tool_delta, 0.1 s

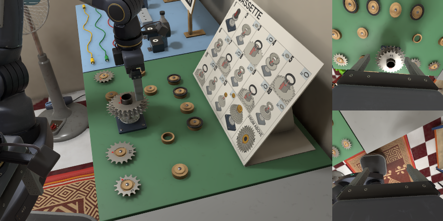R -235 420 269, 0 100 0, -10 0 -99, 110. L -119 549 769, 0 100 0, 24 0 -97, 101. Base. Camera 665, -4 64 76, 100 7 0

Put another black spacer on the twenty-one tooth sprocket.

R500500500 L544480501500500500460 B500500500
